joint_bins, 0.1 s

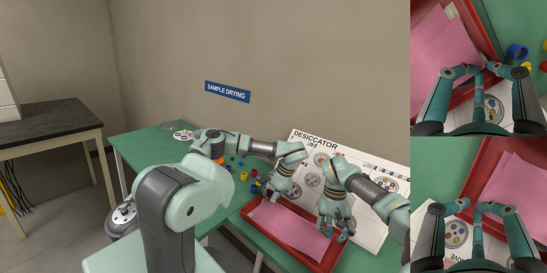R joints 104 9 -102 69 -119 117 108, 578 -75 45, 0 -19 -98, 0 98 -19, 13, tips 0 -26 146, 8 2 142, -8 2 142. L joints 102 21 -99 78 -125 120 106, 569 148 43, 0 19 -98, -1 98 19, 12, tips 0 26 147, 11 -3 143, -5 -1 141. Torso joints 246. Base. Camera -49 -142 616, 59 68 -44, 76 -65 3

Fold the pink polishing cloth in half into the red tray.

128 127 128 127 128 128 127 77 128 128 128 130 129 128 126 129 128 128 128 128 127 128 128 127 77 128 128 128 129 127 129 126 127 128 128 128 128 128
